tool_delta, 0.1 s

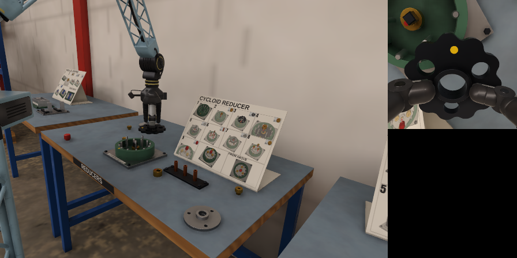R -175 310 1061, 1 100 1, -17 0 99, 38, tips 0 -32 159, 30 103 173, 0 30 161, -30 95 175. Camera 432, 2 29 96, 100 -5 0

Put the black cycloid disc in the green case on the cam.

R540462495500501458485t500519490i500505497m500471484r500500500
